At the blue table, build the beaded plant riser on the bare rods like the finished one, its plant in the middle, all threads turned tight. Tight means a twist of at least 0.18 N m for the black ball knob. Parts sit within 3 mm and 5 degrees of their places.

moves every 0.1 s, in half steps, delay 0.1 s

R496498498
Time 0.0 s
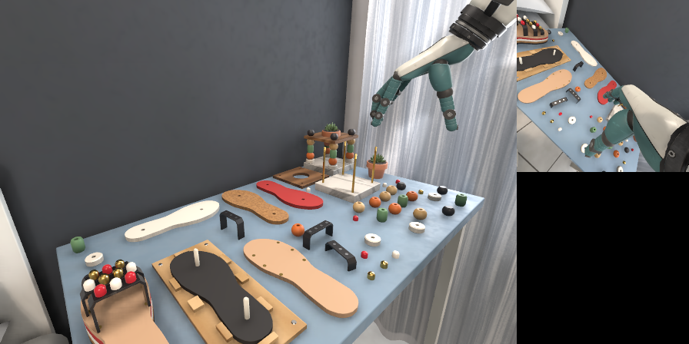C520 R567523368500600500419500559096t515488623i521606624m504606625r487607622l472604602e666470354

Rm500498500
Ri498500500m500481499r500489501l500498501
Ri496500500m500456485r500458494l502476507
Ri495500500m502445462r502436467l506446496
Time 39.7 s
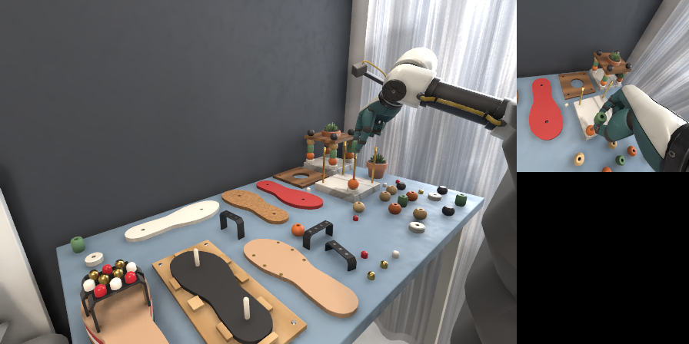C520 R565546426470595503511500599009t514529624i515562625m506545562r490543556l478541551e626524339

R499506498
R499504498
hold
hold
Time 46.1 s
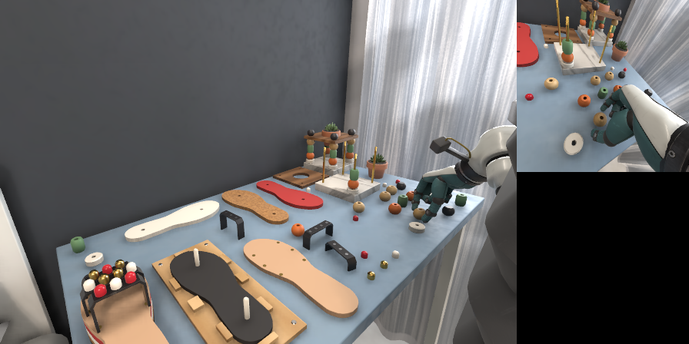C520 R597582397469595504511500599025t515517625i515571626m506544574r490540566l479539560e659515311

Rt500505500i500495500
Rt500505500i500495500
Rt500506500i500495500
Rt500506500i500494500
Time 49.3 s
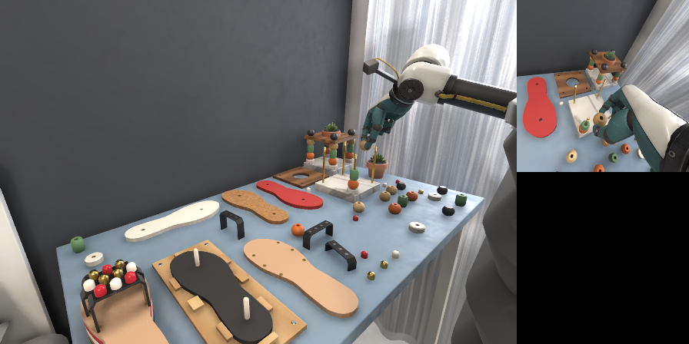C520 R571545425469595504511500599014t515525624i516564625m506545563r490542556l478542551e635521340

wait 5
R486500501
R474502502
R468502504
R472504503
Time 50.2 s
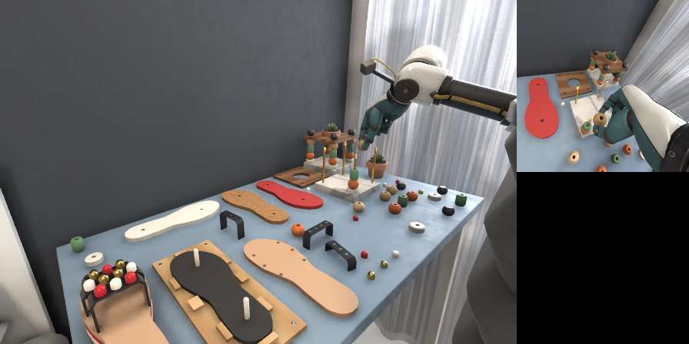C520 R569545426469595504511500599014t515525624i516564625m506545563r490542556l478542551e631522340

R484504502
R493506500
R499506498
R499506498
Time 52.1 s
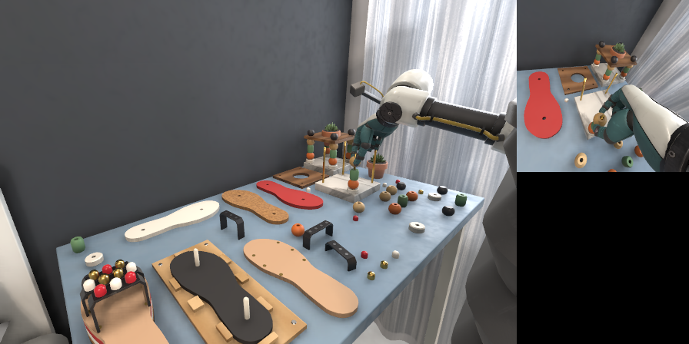C520 R565557426469595504511500599014t515526624i516564625m506545563r490542556l478542551e624526335

hold
hold
hold
R499496498t501505499i500494499
R499492498t500499500i500499500
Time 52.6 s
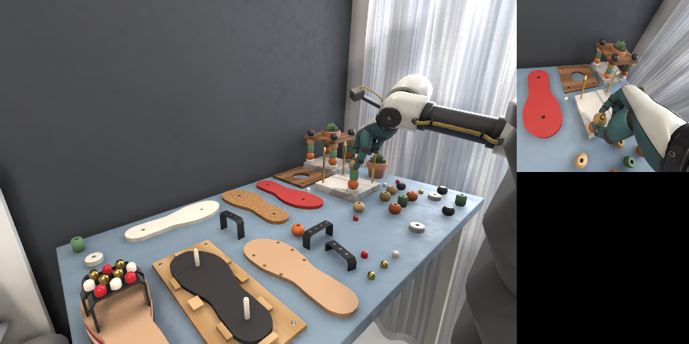C520 R565559426469595504511500599014t515526624i516564625m506545563r490542556l478542551e624526335

R499478498t500498500i500502500
R499462498t500496500i501504500
R499446498t500490500i500512500m500500502r500499502l500499501
R501440494t500484500i500520500m500499506r500498506l501497503
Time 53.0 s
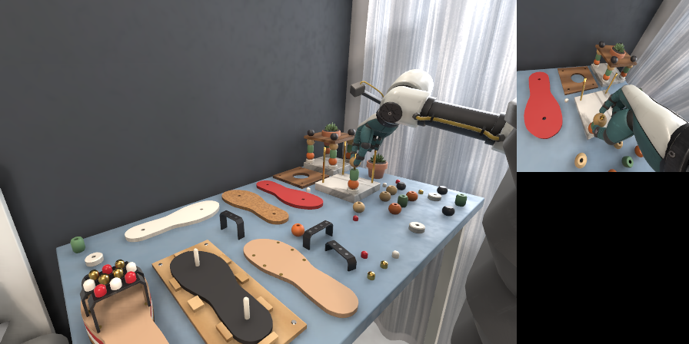C520 R565555426469595504511500599017t515523624i516566626m506545563r490542556l478542551e625526336

R507456485t500487500i499516500m500498508r500500505l500499504
R513480473t500493500m500499507r500499503l500499503
R521508455m500500505r500500502l500499505
R530526439r500500502
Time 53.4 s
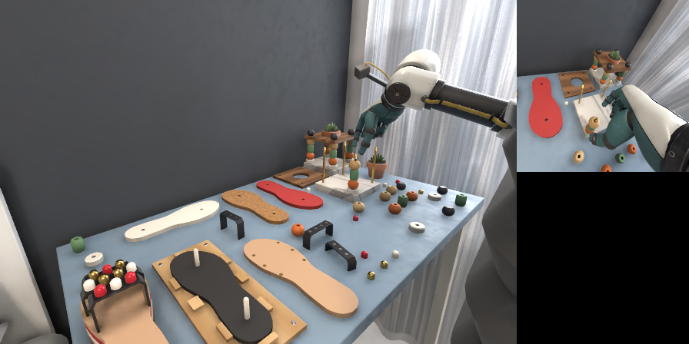C520 R566547424469595504511500599040t515509624i516584626m506543570r490541561l478540554e629524337

R538540423m500500502r500500502l501500504
R542544415r500500502l501500502
R542548412r500500502
R544548414r500500502
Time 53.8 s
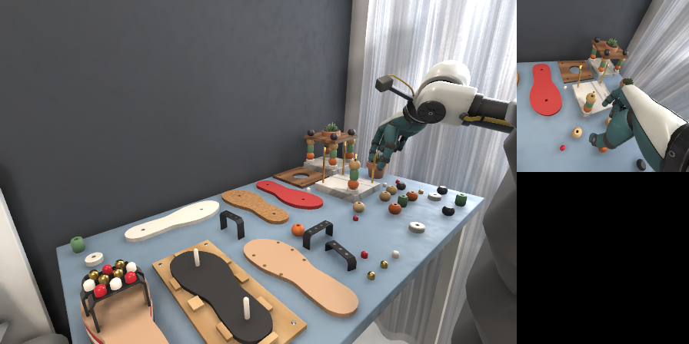C520 R573553412469595504511500599041t515508624i515585626m506544574r490541563l479539559e641524325

R542548415r500500502
R541546418
R534542428
R526538444
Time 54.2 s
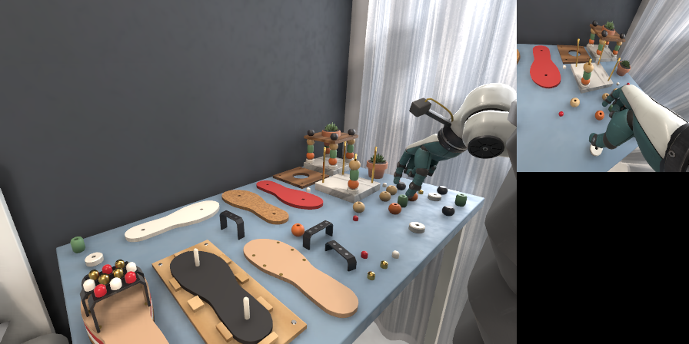C520 R584565392469595504511500599041t515508624i515585626m506543574r490540566l479539559e652520307

R515536467
R505530484
R501518494
R499506498
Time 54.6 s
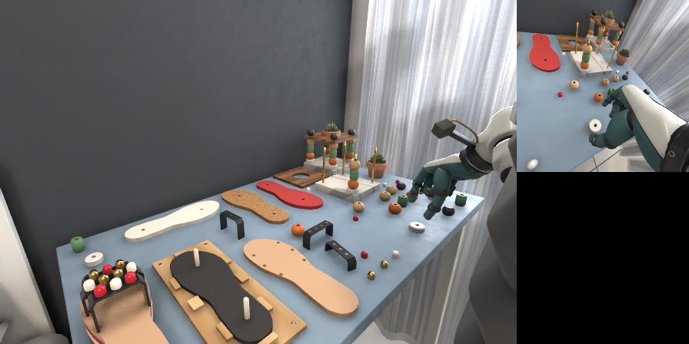C520 R588571384469595504511500599041t515508624i515585626m506543574r490540566l479539559e654518298

hold
hold
hold
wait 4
R496512501t500505500i500496500
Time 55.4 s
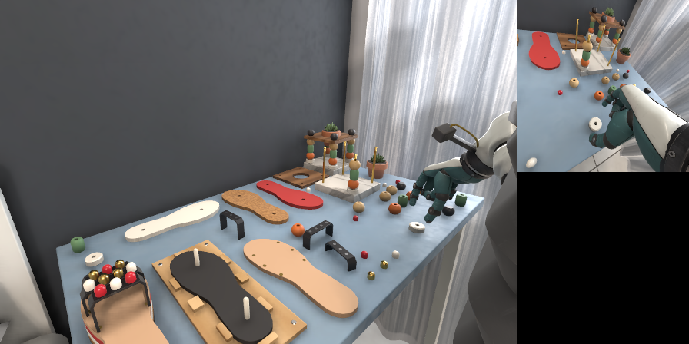C520 R588573384469595504511500599041t515508624i515585626m506543574r490540566l479539559e654518298

R496526501
R496534501
R496532501t500503500i500496500
R496530501t500503500i500495500
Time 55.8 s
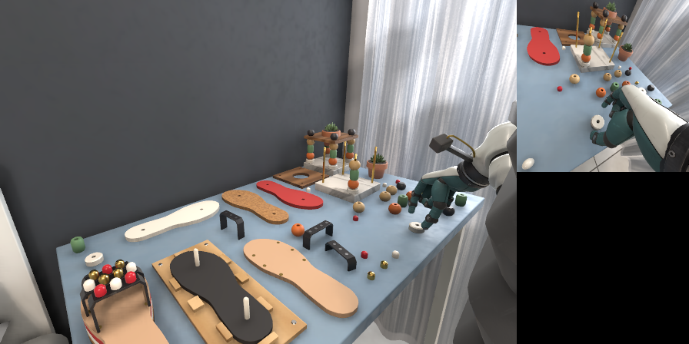C520 R588579384469595504511500599035t515513624i515581626m506543574r490540566l479539559e651519297

R497526500t500503500
R497514500t500504500i500495500
Rt500504500i500494500
Rt500504500i500494500
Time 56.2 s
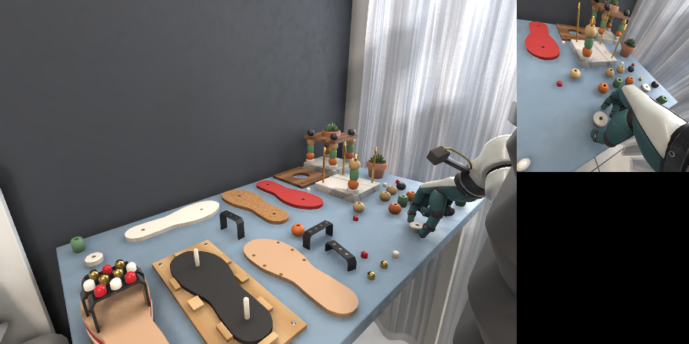C520 R588583384469595504511500599028t515517624i515575626m506543574r490540566l479539559e649521296

Rt500504500i500494500
Rt500504500i500494500
Rt500504500i500494500
Rt500504500i500493500
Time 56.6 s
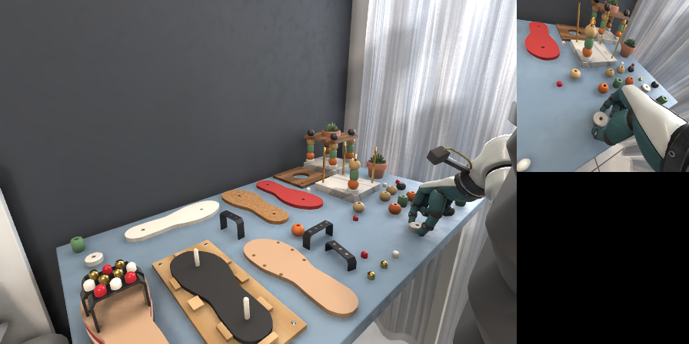C520 R588583384469595504511500599019t515521624i515568626m507543574r490540566l479539559e649521296

Rt499505500i500493500
Rt500503500i500496499
Rt500507498i501493497m500500498r500500498l500500499
Rt501511497i501490496m500500497r500500497l500500497
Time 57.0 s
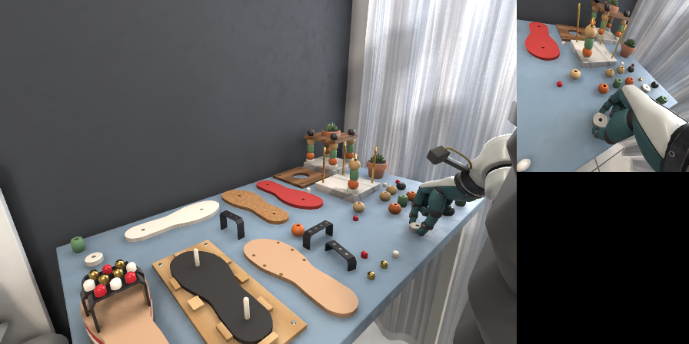C520 R588583384469595504511500599017t515522625i515565626m507543574r490540566l479539559e649521296

Rl501500497
Rt501512498i501489498m500500497r500500497
R497500502m500500497r500500497l501501497
Ri502489497m500500497
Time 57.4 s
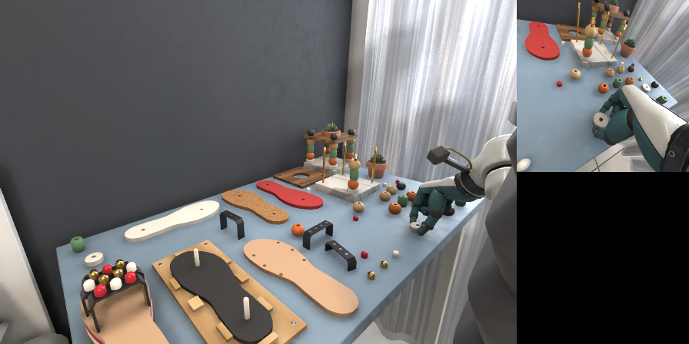C520 R588583384469595504511500599016t515523624i515564625m507544571r491540563l479539557e649521296

Rt501511498m500500497r500500497
Rm500500497r499500497l500500498
hold
Rm500500497r500501498l500500498
R498490501
R498474501
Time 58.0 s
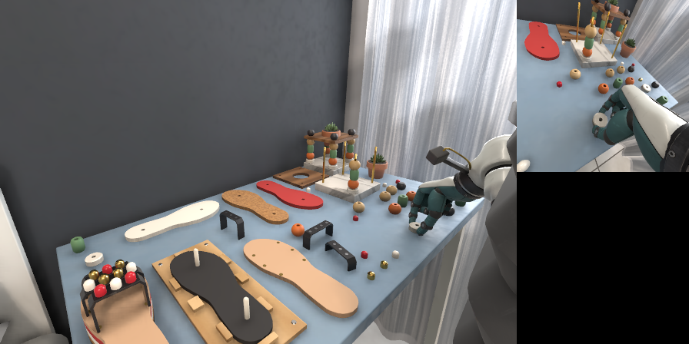C520 R588583384469595504511500599016t515523624i516564625m507544566r490540558l479540553e649521296

R497458510m500501498r499501499l500501499
R498450521
R500448544
R502448568r500501499l500501499
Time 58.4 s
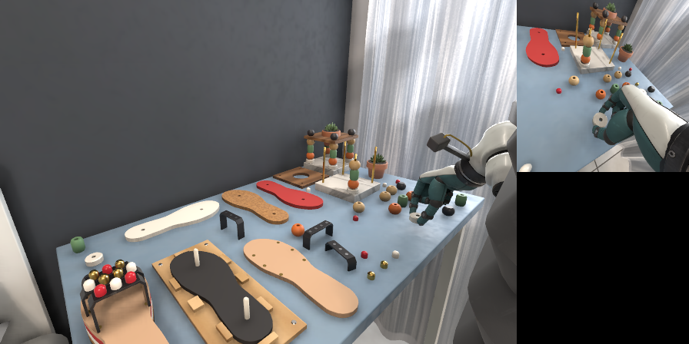C520 R588577386469595504511500599016t515523624i516564625m507545563r490542557l479541551e652519299

R503448585
R504448591
R504446594
R504446594
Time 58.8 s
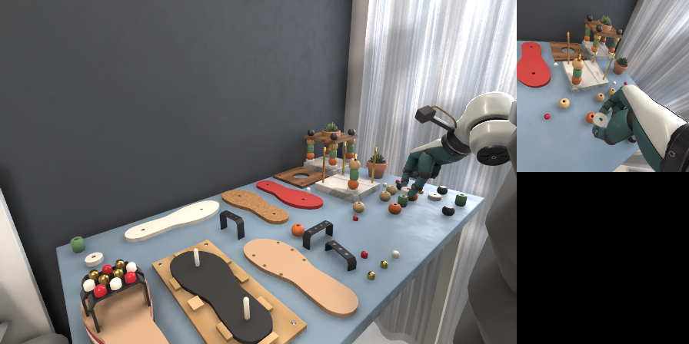C520 R589566402469595503511500599016t515523624i516564625m507545563r490542556l478542551e659514319

R504446594
R504444594
R504444594
R506446592
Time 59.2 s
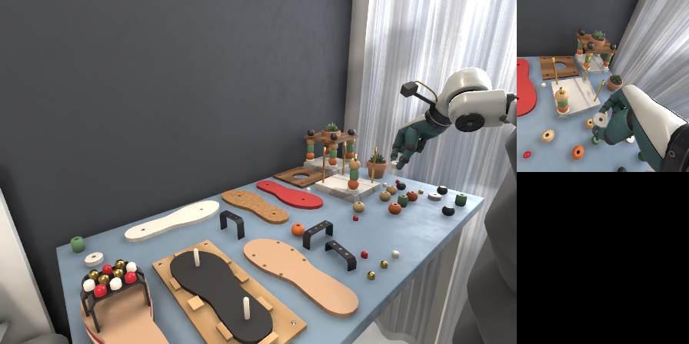C520 R590556422469595503511500599016t515523624i516564625m507545563r490542556l478542551e661504339

R505452581
R503462565
R500476544
R500494524
